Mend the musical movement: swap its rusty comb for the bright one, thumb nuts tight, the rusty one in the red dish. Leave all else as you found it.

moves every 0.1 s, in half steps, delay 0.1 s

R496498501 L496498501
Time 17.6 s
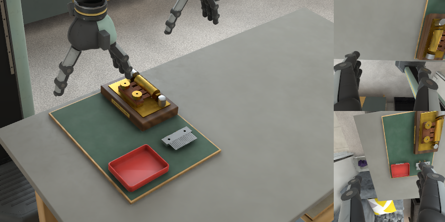C540 R475645447500600499581500559126t500425645i523574647m500574647r477574647e400555445 L531661536500600499419500441126t500576645i523426647m500426647r477426647e521566606

Ri500503499r500503499
Ri500511495r500511495
Ri500517491r500517491 L498498500
Ri500519489r500519489
Ri500517489r500517489
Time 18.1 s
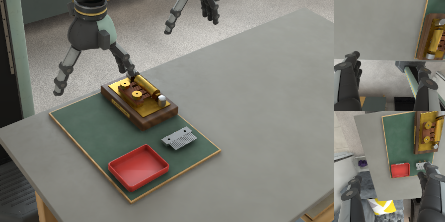C540 R475645447500600499581500559126t500425645i523585641m500574647r477585641e400555445 L531661536500600499419500441126t500576645i523426647m500426647r477426647e521566606

Ri500512491r500512491
Ri500509493r500509493
hold
hold
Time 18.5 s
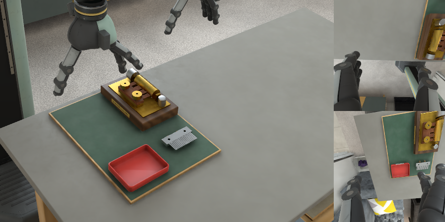C540 R475645447500600499581500559126t500424645i523601630m500574647r477601630e400555445 L531661536500600499419500441126t500576645i523426647m500426647r477426647e521566606

B500504500
B500514500
B500527500
B500539500
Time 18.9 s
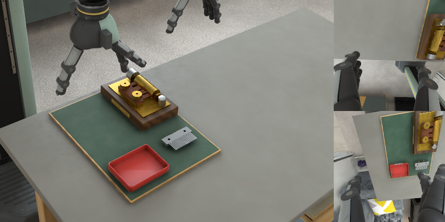C540 R477645448501600500581500559126t500424645i523603629m500574647r477603629e402555446 L533661538501600499419500441126t500576645i523426647m500426647r477426647e523566608

B500548501
B500553501
B500552501
B500548500
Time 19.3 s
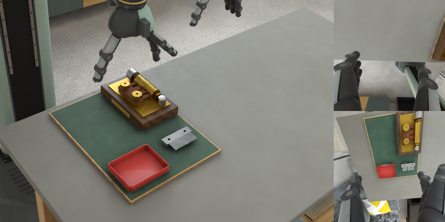C540 R495645462500600499581500559126t500424645i523603629m500574647r477603629e418555458 L552662551500600499419500441126t500576645i523426647m500426647r477426647e539566619

B500541500
B500531500
B500517500
hold
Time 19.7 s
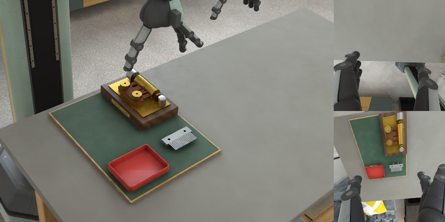C540 R509645472500600499581501559126t500424645i523603629m500574647r477603629e433555468 L565662561500600499419499441126t500576645i523426647m500426647r477426647e554565630

hold
hold
hold
hold
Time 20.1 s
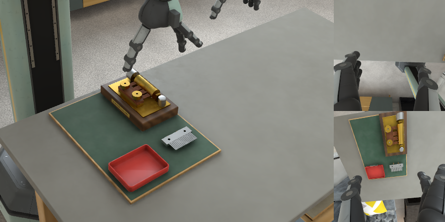C540 R507645470501600500581500559126t500424645i523603629m500574647r477603629e433555469 L564661560501600499419500441126t500576645i523426647m500426647r477426647e555565631

hold
hold
hold
hold
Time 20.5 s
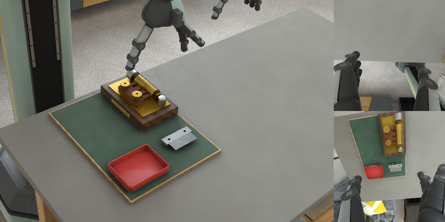C540 R509645472500600499581500559126t500424645i523603629m500574647r477603629e434555469 L565662561500600499419499441126t500576645i523426647m500426647r477426647e555566631

hold
R488508511500510500500t500503500m500498500
R477520522500524500500t500506500m500494500
R465534532500538500500t500509500m500491500
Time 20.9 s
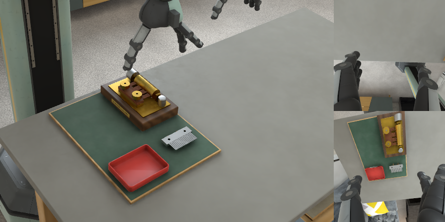C540 R507647473500600499584500555126t500426645i523603629m500572647r477603629e434556468 L565661561500600499419500441126t500576645i523426647m500426647r477426647e555566631

R456546538500550500500t500510500m500490500
R449562544500560500500t500510500m500489500
R450570548500566500500t500508500m500489500e492548467
R457568542500558500500t500507499m500489499e498544476
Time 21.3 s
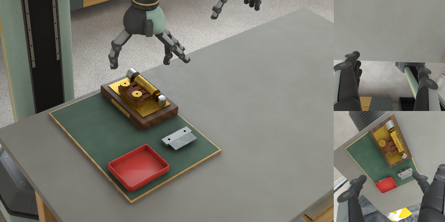C540 R498658481500600499598500518105t500437646i523603629m500560647r477603629e430563461 L565661561500600499419500441126t500576645i523426647m500426647r477426647e555566631

R467558533502546500500t500506499m500489499
R476544520502534500500t500506500m500489500
R483532513500524500500t500507500m500489500
R491516504500512500500t500508500m500489500
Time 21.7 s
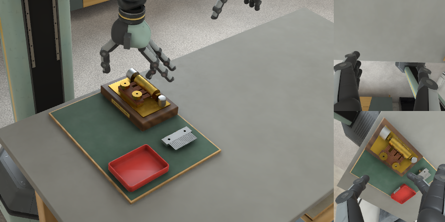C540 R492670487500600500599500486085t500444645i523603629m500547646r477603629e430572456 L565661561500600499419500441126t500576645i523426647m500426647r477426647e555566631

Rt500509500m500488500
Rt500509500m500488500
R498498500500500500500t500509499m500488500
Rt500509500m500494500
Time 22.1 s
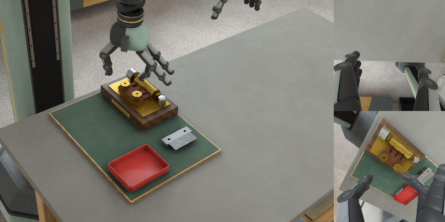C540 R492672488500600500598500483063t500453645i523603629m500533647r477603629e430573456 L565661561500600499419500441126t500576645i523426647m500426647r477426647e555566631

Rt500509500m500495500
Rt500509500m500496500
Rt500511500
Rt500512500m500498500
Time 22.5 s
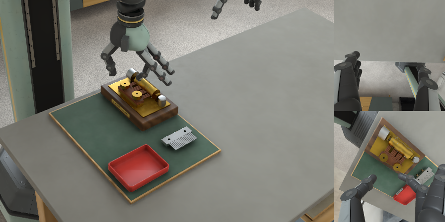C540 R492672488500600500598500483047t500462645i523603629m500527646r477603629e430573456 L565661561500600499419500441126t500576645i523426647m500426647r477426647e555566631

Rt500510498i500499501m500485496r500499501
R496498501t500501500i500499500m500499500r500499500
R494498501t500501500m500502501
Rt500501501i500501499m500507502r500501499
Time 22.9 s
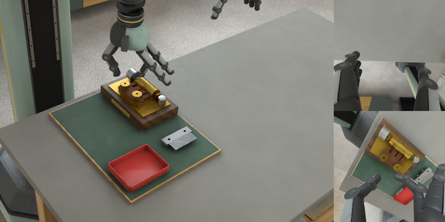C540 R492672488500600500598500483031t500471644i523601631m500520645r477601631e430573456 L565661561500600499419500441126t500576645i523426647m500426647r477426647e555566631

Ri500504496r500504496
Rt500502500i500504496r500504496
Ri500504497r500504497
R496502507500506498500i500502498r500502498
R493510522499516494500i500503497r500503497
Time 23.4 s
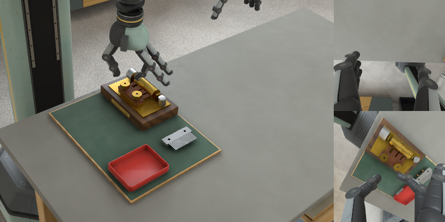C540 R491672488500600500598500482035t500472645i523601631m500525647r477601631e430573456 L565661561500600499419500441126t500576645i523426647m500426647r477426647e555566631

R490522534498528492500i500501499r500501499
R487530538495536489500
R488530534495536489500
R491530523498528492500e513520501
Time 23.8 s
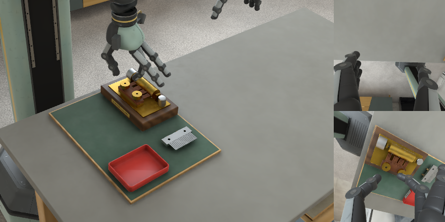C540 R490677495507600497592493461035t500472645i523603629m500525647r477603629e431577455 L565661561500600499419500441126t500576645i523426647m500426647r477426647e555566631

R495522512499516496500
R497510503500508498500
R498500500500502498500
hold
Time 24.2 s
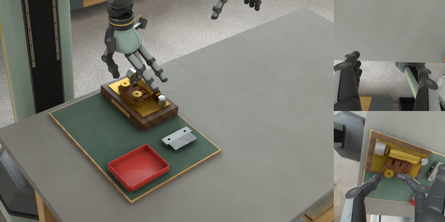C540 R490681497509599495587490451035t500472645i523603629m500525647r477603629e433580455 L565661561500600499419500441126t500576645i523426647m500426647r477426647e555565631

R496498501
hold
hold
R498508500
R498520500
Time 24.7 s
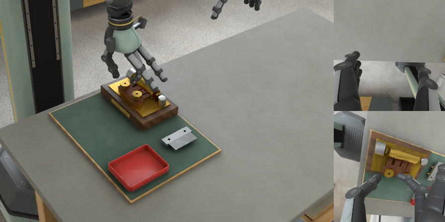C540 R489681497509599495587489451035t500472645i523603629m500525647r477603629e433580455 L565661561500600499419500441126t500576645i523426647m500426647r477426647e555566631

R498524500
R496520501
R496510501
hold
